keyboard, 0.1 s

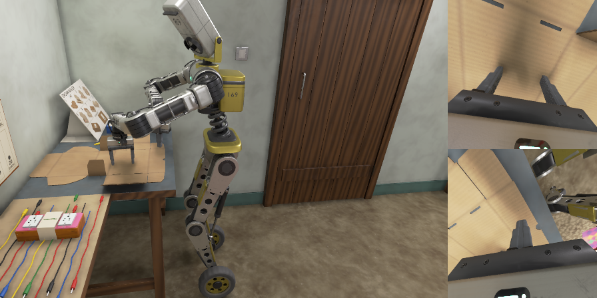R -294 596 1326, 0 100 0, 99 0 -12, 0. L -445 640 1210, 1 100 -1, -96 0 -27, 78. Base. Camera 657, 2 41 91, 100 -5 0

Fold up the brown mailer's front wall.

R> d12 f11 w1 q5 L> f4 e1
